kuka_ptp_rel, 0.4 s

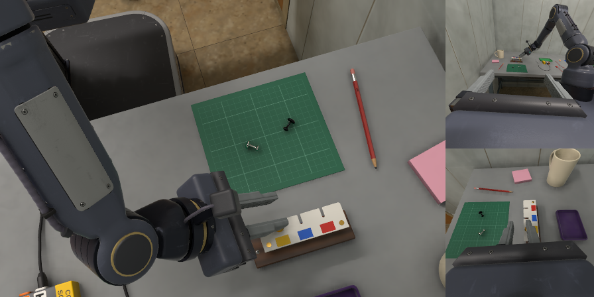R joints 66 35 -12 82 67 59 52, 367 -649 84, 77 11 -63, 16 -99 2, 26. L joints 5 25 -8 123 70 78 31, 369 48 254, 2 -100 -7, -100 -2 0, 110. Torso joints 499. Camera 312 -756 652, 1 34 -94, 98 -19 -6

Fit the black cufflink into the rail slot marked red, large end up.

R: PTP_REL {A1 -26.74, A2 -2.57, A3 -12.09, A4 3.44, A5 -31.08, A6 -11.03, A7 20.60}
L: PTP_REL {A1 -0.03, A2 -0.08, A3 0.02, A4 0.08, A5 0.01, A6 -0.03, A7 -0.01}
